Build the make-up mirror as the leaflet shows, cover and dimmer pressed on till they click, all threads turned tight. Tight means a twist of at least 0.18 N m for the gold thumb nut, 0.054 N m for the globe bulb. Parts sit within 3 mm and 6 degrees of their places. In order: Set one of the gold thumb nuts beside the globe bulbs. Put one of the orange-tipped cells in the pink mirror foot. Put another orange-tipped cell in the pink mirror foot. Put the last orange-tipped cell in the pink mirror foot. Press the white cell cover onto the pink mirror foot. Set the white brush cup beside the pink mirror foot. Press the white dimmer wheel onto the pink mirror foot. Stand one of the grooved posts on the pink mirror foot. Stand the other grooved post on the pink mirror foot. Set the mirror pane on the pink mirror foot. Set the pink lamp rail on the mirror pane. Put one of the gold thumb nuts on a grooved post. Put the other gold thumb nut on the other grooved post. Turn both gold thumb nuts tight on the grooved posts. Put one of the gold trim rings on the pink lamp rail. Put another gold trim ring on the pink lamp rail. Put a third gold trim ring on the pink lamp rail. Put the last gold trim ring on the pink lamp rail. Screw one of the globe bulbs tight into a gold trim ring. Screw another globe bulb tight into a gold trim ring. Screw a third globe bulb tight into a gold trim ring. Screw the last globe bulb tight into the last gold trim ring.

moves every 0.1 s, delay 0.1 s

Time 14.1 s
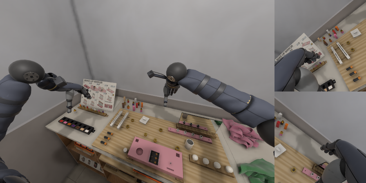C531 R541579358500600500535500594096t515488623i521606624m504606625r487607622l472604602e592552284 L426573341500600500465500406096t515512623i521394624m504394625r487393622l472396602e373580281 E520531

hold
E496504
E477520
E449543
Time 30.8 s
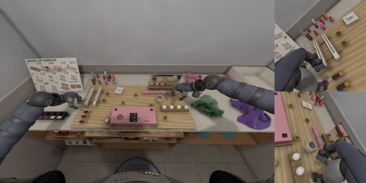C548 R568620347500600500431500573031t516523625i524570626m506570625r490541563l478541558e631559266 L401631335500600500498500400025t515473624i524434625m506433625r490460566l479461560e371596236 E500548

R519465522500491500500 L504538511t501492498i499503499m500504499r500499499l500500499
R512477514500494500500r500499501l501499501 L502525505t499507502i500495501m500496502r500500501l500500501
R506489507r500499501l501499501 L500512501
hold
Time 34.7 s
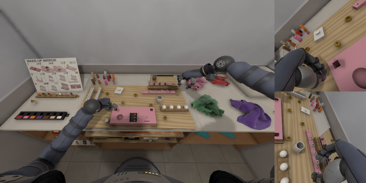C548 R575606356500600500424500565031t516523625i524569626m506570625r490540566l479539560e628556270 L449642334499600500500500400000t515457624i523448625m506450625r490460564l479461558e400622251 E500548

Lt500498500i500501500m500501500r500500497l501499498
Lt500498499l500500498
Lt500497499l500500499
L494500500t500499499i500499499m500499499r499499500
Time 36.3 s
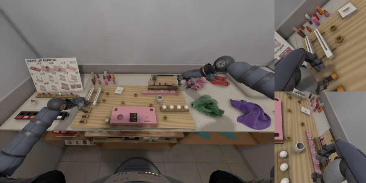C548 R576606356500600500424500565031t516523625i524569626m506570625r490540566l479539560e629556270 L403646338500600500498500400027t515474625i524432626m506432626r490460566l478461560e378605238 E500548

hold
L501507500
L500515501
L500522500501500500500
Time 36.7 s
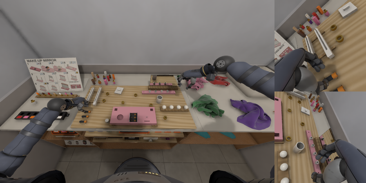C548 R576606356500600500424500565031t516523625i524569626m506570625r490540566l479539560e629556270 L403647339500600500498500400027t515474625i524432626m506432626r490460566l478461560e378606238 E500548

L500523500
L500519499
L500512500
L500506500
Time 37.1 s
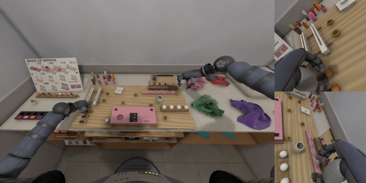C548 R576606356500600500424500565031t516523625i524569626m506570625r490540566l479539560e629556270 L403656339500600500498500400027t515474625i524432626m506432626r490460566l478461560e381609237 E500548

hold
L500501500
hold
Lt500495500i500506500m500505500
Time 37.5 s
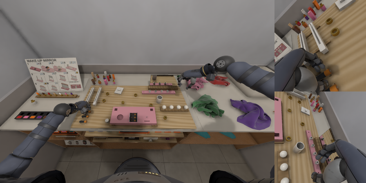C548 R576606356500600500424500565031t516523625i524569626m506570625r490540566l479539560e629556270 L403657339500600501498501400027t515474625i524432626m506432626r490460566l478461560e381609237 E500548

Lt500494500m500506500
Lt500493500i500507500m500506500
Lt500493499i500507499m500506499
Lt500493499i500503499m500506499
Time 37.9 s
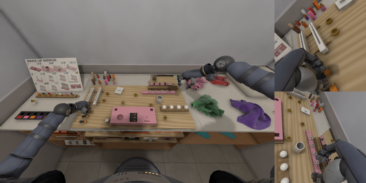C548 R576606356500600500424500565031t516523625i524569626m506570625r490540566l479539560e629556270 L403657339500600500498500400014t515469625i524439626m506440626r490460566l478461560e381609237 E500548

Lt500494500m500505500
Lt500497499i500503499m500500499
Lt501492497i499505499m500502498r500500498l501500498
Lt501487495i499508498m500505497r500500497
Lt501486495m500507497l501500497
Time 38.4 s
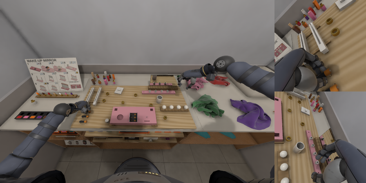C548 R576606356500600500424500565031t516523625i524569626m506570625r490540566l479539560e629556270 L403657339500600501498501400011t515467625i524441625m506441625r490460566l479461559e381609237 E500548

L501499500r500500497
L502492500r500500497l501500497
L507484499i498508497r500500497
L524479497
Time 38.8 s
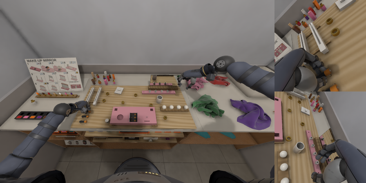C548 R576606356500600500424500565031t516523625i524569626m506570625r490540566l479539560e629556270 L403656339500600500498500400009t515466624i524442626m507442625r491460562l479461556e381609237 E500548

L543479496t501491497i499505498m499504498r500500497l500500498
L556480495t501491498l500500498
L560482494t501489497i499506498m499505498r499499497l500499498
L561486494t502488496
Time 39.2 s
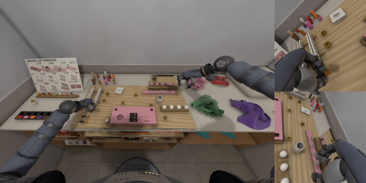C548 R576606356500600500424500565031t516523625i524569626m506570625r490540566l479539560e629556270 L422646337500600501498501400010t515467624i524442625m506442625r491460558l479461553e388615242 E500548

L561489494t502486496i499507498m500506498l500499499
L561491493r500499499l500499499
L562494493
L563497494m500507497r500499499l500499499
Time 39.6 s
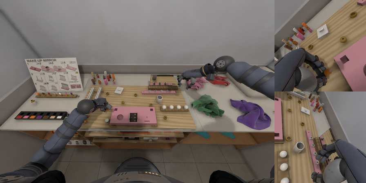C548 R576606356500600500424500565031t516523625i524569626m506570625r490540566l479539560e629556270 L445642334499600501498501400010t515466624i524442625m506441625r490459557l479460552e398622249 E500548

L562498494
L559499494
L556501494r500498499
L552503494
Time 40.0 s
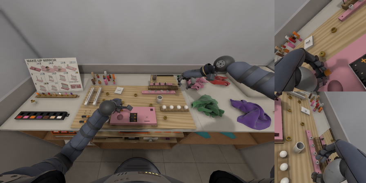C548 R576606356500600500424500565031t516523625i524569626m506570625r490540566l479539560e629556270 L471641331499600501498501400009t515466624i524442625m507442625r490458556l478459551e417628257 E500548

L546505494t501491497i499505498m499505498e528501514
L533507496500500499500e512497515
L520509498t501490497e505498509
L508507499t502488496i498506498e503500502
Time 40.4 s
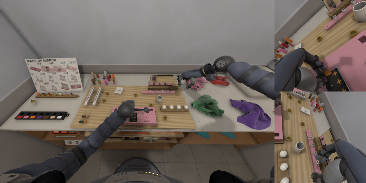C548 R575606356500600500424500565031t516523625i524569626m506570625r490540566l479539560e628556270 L490643329499600501498501400010t515467624i524442625m506442625r490457555l478459551e429629263 E500548

Lt501490497i499505499m500504498e501500500
L500500500
hold
L500501500
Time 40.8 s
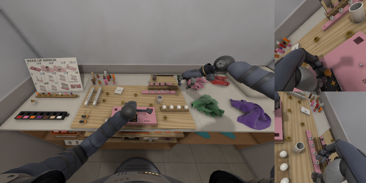C548 R576606356500600500424500565031t516523625i524569626m506570625r490540566l479539560e629556270 L493645329500600501498501400010t515466624i524442626m506441625r490457555l478459551e430629264 E500548

L499505501500499501500
L499508501500499502500
L500507501
L500505500500500501500
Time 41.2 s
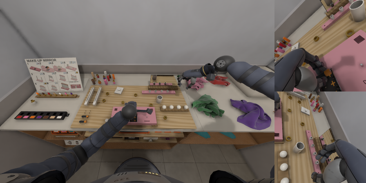C548 R576606356500600500424500565031t516523625i524569626m506570625r490540566l479539560e629556270 L493647329498600501499501400010t515466624i524442626m506441625r490457555l478459551e430629263 E500548

L500504500
L500503500
hold
Lt502489497i498506498m499506498
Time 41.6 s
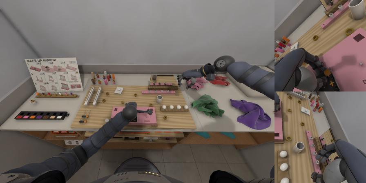C548 R576606356500600500424500565031t516523625i524569626m506570625r490540566l479539560e629556270 L493648330498600501499501400010t515466624i524442626m506441625r490457555l478459551e430630263 E500548

Lt502487496i498507497m499507497
hold
Lt502490497i499505498m500505498
Lt501497499i500502500m500502499
Lt500501500i500499500m500499500
L499500500t500502500i500498500m500498500
L499499499t500503500i500497500m500497500
L500494499
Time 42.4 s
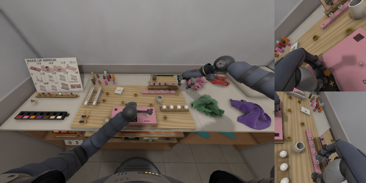C548 R576606356500600500424500565031t516523625i524569626m506570625r490540566l479539560e629556270 L493648330498600501499501400014t515469624i524440626m506440625r490457555l478459551e430630263 E500548

L500491500t500501500i500497500m500498500r500501501l500500501
L500490500r500502504l500501503
L500493500m500499500l501503504
L500496500r500502506l501502505
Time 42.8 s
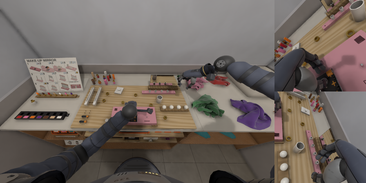C548 R576606356500600500424500565031t516523625i524569626m506570625r490540566l479539560e629556270 L493645329498600501499501400018t515470624i524437626m506438625r490458558l478459553e431629264 E500548

Lr500501504
L500499500l500500502
Lr500500502l500500502
Lt500496500i500505500m500504500r500500504l500500503
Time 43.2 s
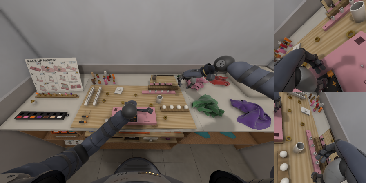C548 R576606356500600500424500565031t516523625i524569626m506570625r490540566l479539560e629556270 L493644329498600501499501400018t515470624i524437626m506437625r490459563l479461557e431629264 E500548

Li500506500
Lt500496500i500506499m500504500
Lt500496500i500506499m500505500
Lt500496500i500505500
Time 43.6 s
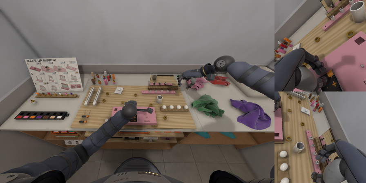C548 R576606356500600500424500565031t516523625i524569626m506570625r490540566l479539560e629556270 L493644329498600501499501400009t515466624i524443625m506442625r490460566l478461560e431629264 E500548

L500502500t500496500m500505500
L500504500t500496500i500504500m500505500
L499507500t500496500m500504500
L499508500t500496500m500501500
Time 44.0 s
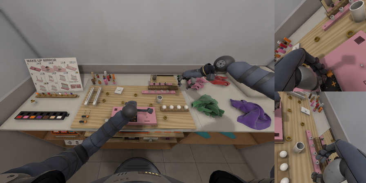C548 R576606356500600500424500565031t516523625i524569626m506570625r490540566l479539560e629556270 L493645330498600501499501400000t515461624i524448625m506448625r490460566l479461560e431629264 E500548

L500510499t500496498i499502499m500502499r500500499
L500511499t501494498i499503499m500503499l500500499
L500512499m500504498r500500498
L500512499l501500498
